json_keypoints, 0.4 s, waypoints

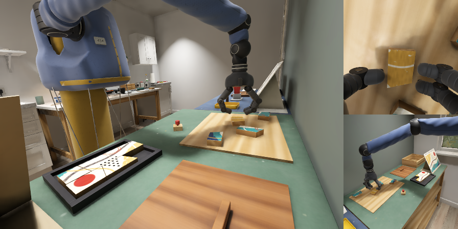R 896 -42 55, -1 0 -100, 99 17 -1, 49, tips 0 -37 159, 15 35 160, -15 35 161. Camera 928 -769 242, -43 87 -25, 90 42 -7
{"arm": {"points": [896.6, -41.7, 175.1, 862.0, -47.6, 55.3, 929.8, -35.9, 54.9], "thumb": [0.0, -36.5, 158.9], "index": [15.2, 34.6, 160.2], "middle": [-15.2, 35.0, 160.7]}}

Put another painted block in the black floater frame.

{"arm": {"points": [896.0, -42.5, 147.7, 861.5, -48.6, 27.8, 929.4, -36.9, 27.5], "thumb": [0.0, -36.6, 158.9], "index": [15.2, 34.6, 160.1], "middle": [-15.2, 35.0, 160.6]}}
